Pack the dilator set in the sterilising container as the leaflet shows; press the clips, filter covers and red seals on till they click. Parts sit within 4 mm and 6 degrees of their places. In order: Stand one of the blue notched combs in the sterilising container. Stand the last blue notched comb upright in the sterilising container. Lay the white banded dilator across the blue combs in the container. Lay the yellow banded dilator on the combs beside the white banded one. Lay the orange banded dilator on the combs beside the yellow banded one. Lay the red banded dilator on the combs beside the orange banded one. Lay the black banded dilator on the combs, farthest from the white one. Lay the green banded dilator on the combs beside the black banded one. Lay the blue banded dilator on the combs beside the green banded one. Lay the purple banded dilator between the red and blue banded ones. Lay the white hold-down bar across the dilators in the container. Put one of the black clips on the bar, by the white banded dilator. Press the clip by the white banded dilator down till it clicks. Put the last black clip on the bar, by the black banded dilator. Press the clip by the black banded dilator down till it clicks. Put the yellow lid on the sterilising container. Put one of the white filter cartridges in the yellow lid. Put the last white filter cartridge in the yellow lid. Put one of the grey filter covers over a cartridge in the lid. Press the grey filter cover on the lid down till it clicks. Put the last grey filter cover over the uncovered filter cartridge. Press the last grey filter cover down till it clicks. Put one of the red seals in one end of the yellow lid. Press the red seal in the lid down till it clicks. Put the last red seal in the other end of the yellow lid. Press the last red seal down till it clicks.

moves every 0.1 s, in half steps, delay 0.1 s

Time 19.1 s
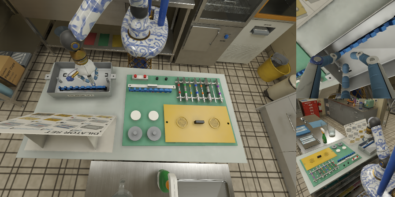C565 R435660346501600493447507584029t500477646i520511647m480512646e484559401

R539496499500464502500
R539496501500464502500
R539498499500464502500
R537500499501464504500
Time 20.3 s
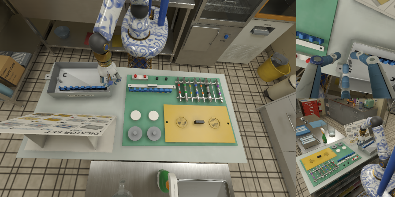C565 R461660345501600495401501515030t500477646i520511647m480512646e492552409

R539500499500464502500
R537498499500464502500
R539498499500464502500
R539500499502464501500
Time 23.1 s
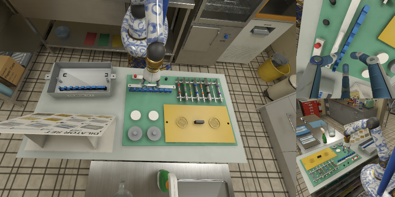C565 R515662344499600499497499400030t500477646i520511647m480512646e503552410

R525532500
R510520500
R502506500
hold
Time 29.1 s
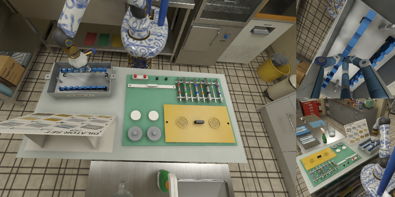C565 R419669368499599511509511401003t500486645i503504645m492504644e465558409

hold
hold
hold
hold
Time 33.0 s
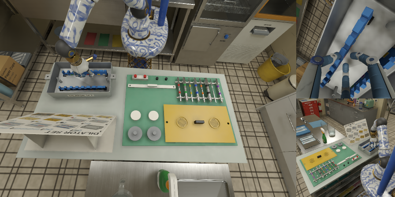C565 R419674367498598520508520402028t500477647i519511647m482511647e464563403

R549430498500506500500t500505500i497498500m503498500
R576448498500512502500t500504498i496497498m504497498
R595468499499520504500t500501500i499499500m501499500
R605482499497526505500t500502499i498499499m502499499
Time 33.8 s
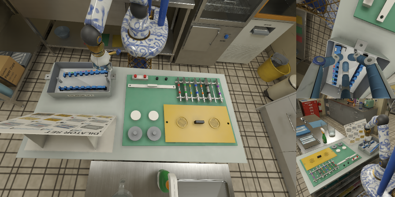C565 R452657366496599516481515403013t500484645i513507645m488507645e484549416

R607500498497530505500
R607500498495530505500
R605500499495530505500t500499500
R605498499497530503500
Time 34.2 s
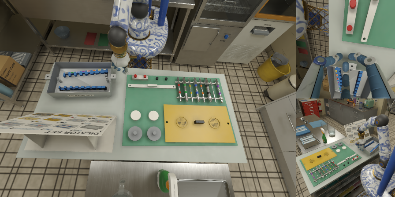C565 R476657366495599514459510410018t500482647i515509646m485509646e493546421

R604498497495530503500
R605500499495530503500
R607500498495530503500
R607500498495530503500
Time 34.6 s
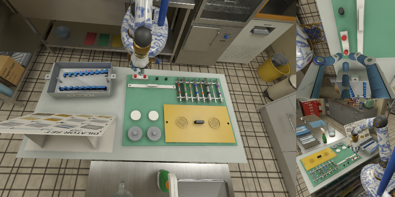C565 R500657365494599511439505421019t500482647i515509647m485509647e500545423

R605500499497530503500
R604498497495530503500
R604500497495530503500
R605500499494530501500
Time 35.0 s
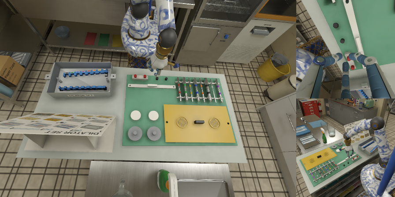C565 R524657364493599508422499437019t500482647i515509647m485509647e508546422

R605500499494532501500
R605500499494532501500
R605500499494530501500
R605498499494530501500
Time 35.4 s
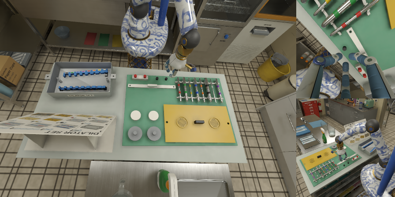C565 R547657364492600506410495457019t500482647i515509647m485509647e518550419

R606500497494530501500
R604500497492530502500
R605500499492528502500
R605502499494528501500
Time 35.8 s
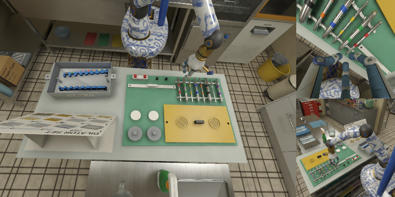C565 R571657363491600503402492480019t500482647i515509647m485509647e531556417

R604508497494526499500
R600518496496520499500
R588528497496514499500
R561540497
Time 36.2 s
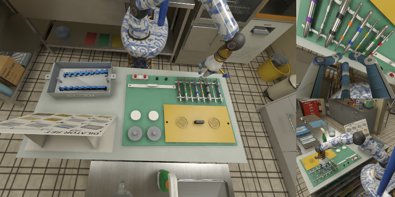C565 R595659363490599501401490499019t500482647i515509647m485509647e545568414

R535538500500502498500
R514520499
hold
R498500500
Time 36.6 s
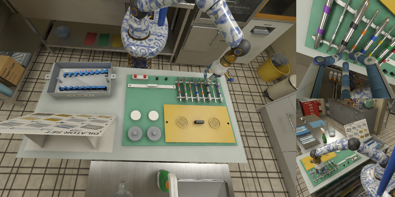C565 R604666363490600500401490503019t500482647i515509647m485509647e552576413

hold
B502501501
B509503505
B519507511
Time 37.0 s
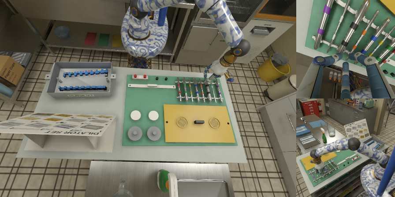C565 R604666363491600500400491502019t500482647i515509647m485509647e552576412

B527511516
B529512517
B527511515
B519507511
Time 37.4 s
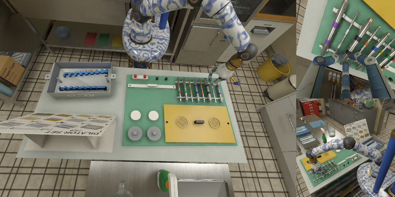C565 R612666356491600499400491498019t500482647i515509647m485509647e558576404

B508503505
hold
hold
hold
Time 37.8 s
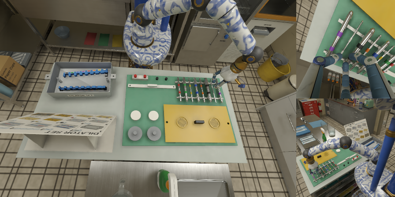C565 R616666354491600499401490496019t500482647i515509647m485509647e560576400

hold
hold
hold
R500510498
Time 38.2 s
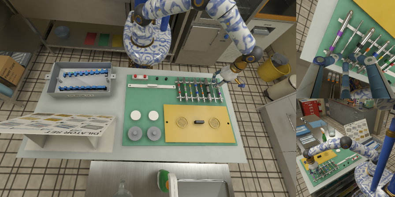C565 R616666354491600499401491496019t500482647i515509647m485509647e560576400

R500518498
R502514498
hold
hold
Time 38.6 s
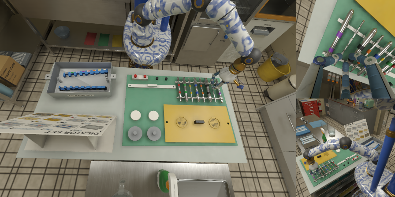C565 R616669353490600499401490496019t500482647i515509647m485509647e561577400

hold
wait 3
R488480502t500495500i505503500m495503500
R472462503t500489500i510506500m490505500
R444462504500496500500t500485500i514508500m486508500
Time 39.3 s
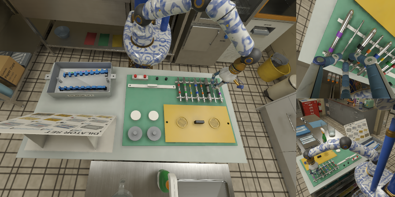C565 R615667353491600499401490496022t500481647i516509647m484509647e560576400

R418470505500490500500t500483500i515509500m484509500
R401480506502484500500t500483500i516509500m484509500
R395488505502480500500t500483500i516509500m484509500
R393494505504478499500t500483500i516509500m484509500
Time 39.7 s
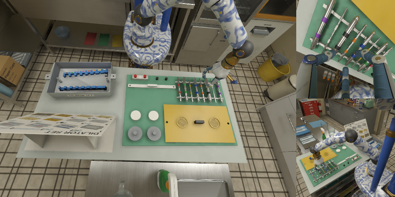C565 R598661354492600499401491489061t500461647i533519647m467519647e549562404

R391498505504474501500t500487500i513507500m488507500
R391498503502474502500
R393500505502474500500
R395500505504474499500
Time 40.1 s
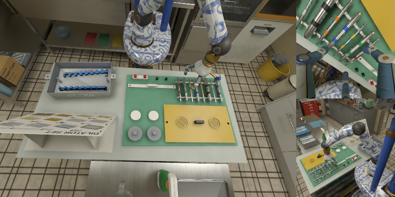C565 R574660355492600499405492470097t500443647i549528647m451528647e534552407

R395498503504474499500m499501500
R393498503502474500500
R393500505502474500500
R395500505502474502500
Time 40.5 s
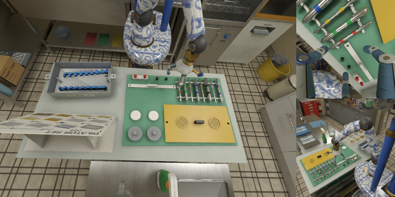C565 R550660356494600500413495451099t500443647i550529647m450529647e521546411

R393500505502474502500
R393500505504476499500
R395500505504476499500
R395500503502474500500
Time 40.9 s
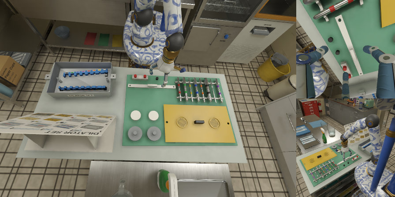C565 R527660358495600501424496435099t500443647i550529647m450529647e511543415

R395498505502474500500
R395498505502474500500
R395500503502474500500
R393500503500474500500
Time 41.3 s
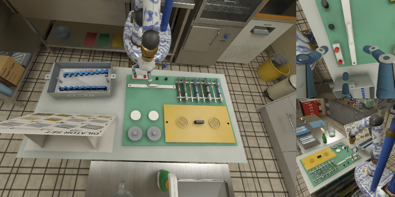C565 R503660359496600501438499421099t500443647i550529647m450529647e504542418

R393500503500474500500
R393500503502474500500
R393500503502472500500
R393500503502472500500
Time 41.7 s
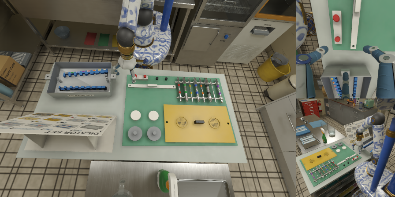C565 R479660360497600502456500410099t500443647i550529647m450529647e499542416

R393498503500474500500
R395500503500474500500
R393500503500474500500
R393500503500474500500
